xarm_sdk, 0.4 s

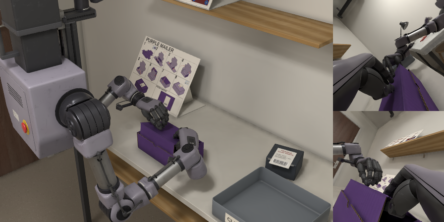R 492 -23 881, 19 83 -52, 45 40 80, 7, tips 13 26 124, 20 48 125, 5 49 125, -11 48 120, -28 48 109. L 474 66 896, 19 -56 -81, -8 81 -58, 1, tips 15 -40 124, 21 -56 125, 5 -56 126, -12 -56 122, -30 -57 109. Base. Camera -406 -1243 1872, 50 71 -50, 81 -58 -2
right.set_servo_cartesian([492.3, -23.1, 881.1, 123.0, -17.7, 156.3])
right.set_gripper_position(62)
right.move_thumb(13.1, 26.4, 123.9)
right.move_index(20.5, 47.9, 124.8)
right.move_middle(5.0, 49.0, 125.1)
right.move_ring(-10.9, 47.9, 120.0)
right.move_little(-28.2, 47.6, 108.7)
left.set_servo_cartesian([473.5, 66.2, 896.0, -144.3, 6.3, -169.7])
left.set_gripper_position(11)
left.move_thumb(14.6, -39.8, 123.6)
left.move_index(21.2, -56.3, 125.3)
left.move_middle(5.0, -55.8, 125.7)
left.move_ring(-11.6, -56.3, 121.8)
left.move_little(-30.2, -57.1, 109.4)
base.move(0.0, 0.0, 0.0)

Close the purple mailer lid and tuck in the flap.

right.set_servo_cartesian([494.4, -25.4, 883.4, 123.5, -17.8, 156.3])
right.set_gripper_position(91)
right.move_thumb(12.9, 23.6, 123.2)
right.move_index(20.9, 52.1, 125.3)
right.move_middle(5.0, 52.2, 125.1)
right.move_ring(-10.9, 51.3, 120.0)
right.move_little(-28.8, 51.1, 108.6)
left.set_servo_cartesian([472.7, 65.5, 895.3, -144.2, 6.3, -169.8])
left.set_gripper_position(53)
left.move_thumb(15.5, -34.4, 125.1)
left.move_index(21.4, -56.1, 125.3)
left.move_middle(5.0, -55.6, 125.6)
left.move_ring(-11.1, -56.3, 121.7)
left.move_little(-30.3, -57.1, 109.4)
base.move(-0.1, 0.0, 0.0)
